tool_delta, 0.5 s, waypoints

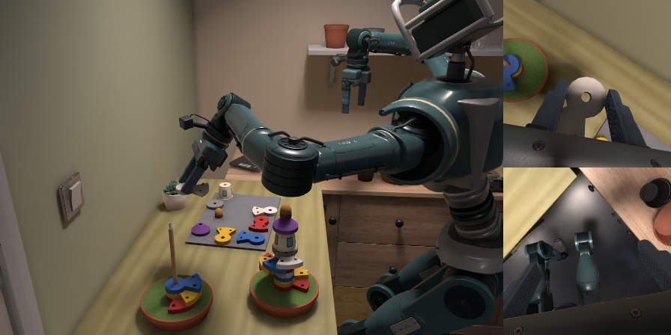R 328 351 1380, 0 100 0, 59 0 81, 110. L -158 421 929, -56 82 -13, -23 -1 97, 43. Base. Camera 649, 0 38 93, 100 1 0

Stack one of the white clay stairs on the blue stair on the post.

R500500500 L543432508539500445490
